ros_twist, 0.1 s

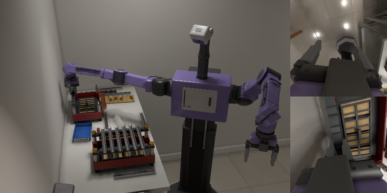R 11 -882 1044, -23 -11 -97, -44 90 0, 22. L 601 299 1162, 0 0 -100, 0 -100 0, 94. Base. Camera 1667 109 1975, -85 -24 -46, -27 96 -1

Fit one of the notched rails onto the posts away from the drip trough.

right_twist: {linear: {x: 0.000, y: 0.000, z: 0.000}, angular: {x: 0.00, y: 0.00, z: 0.00}}
right_gripper: {position: 0.000}
left_twist: {linear: {x: 0.000, y: 0.000, z: 0.000}, angular: {x: 0.00, y: 0.00, z: 0.00}}
left_gripper: {position: 0.094}
cmd_vel: {linear: {x: 0.000, y: 0.000}, angular: {z: 0.00}}
